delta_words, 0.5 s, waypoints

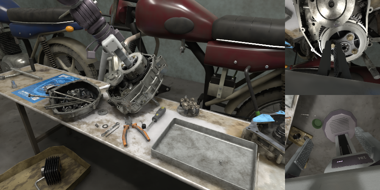R 9 -87 34, 0 100 0, 29 0 -96, 104. L -47 223 661, 54 80 26, -29 -11 95, 9. Camera 406, 0 47 88, 100 0 0

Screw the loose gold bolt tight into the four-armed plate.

R right 0 tipaway 0 L down 1 away 1 tipaway 36 cw 53 tipleft 18 close 9
